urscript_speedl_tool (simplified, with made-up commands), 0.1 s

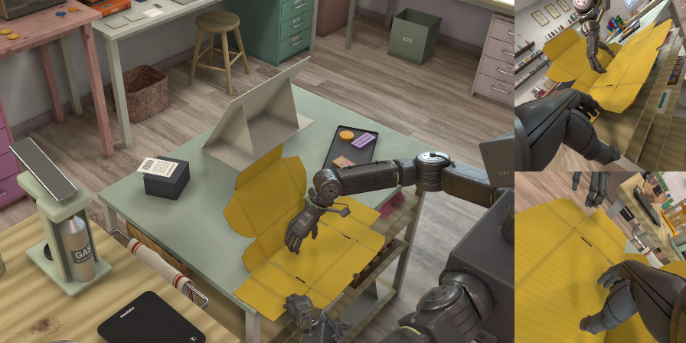R 152 1199 1169, 7 98 19, -75 18 -64, 59, tips 13 3 105, 17 75 106, 3 76 105, -10 76 102, -23 78 91. L 129 1209 915, -5 96 26, 28 26 -92, 61, tips 13 -3 104, 18 -76 105, 3 -76 105, -10 -77 102, -23 -76 91. Base. Camera 2027, 1 62 78, 100 -1 0

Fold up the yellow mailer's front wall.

right: speedl(in_tool([0.003, -0.145, 0.022, -0.29, 0.05, -0.39]), a=5)
right: rq_move(67)
right: set_thumb([0.000, 0.000, 0.000])
right: set_index([0.000, 0.000, 0.000])
right: set_middle([0.000, 0.000, 0.000])
right: set_ring([0.000, 0.000, 0.000])
right: set_little([0.000, 0.000, 0.000])
left: speedl(in_tool([0.190, -0.071, 0.058, 0.88, -0.19, -0.08]), a=5)
left: rq_move(63)
left: set_thumb([0.000, 0.000, 0.000])
left: set_index([0.000, 0.000, 0.000])
left: set_middle([0.000, 0.000, 0.000])
left: set_ring([0.000, 0.000, 0.000])
left: set_little([0.000, 0.000, 0.000])
set_base([0.000, 0.000, 0.00])
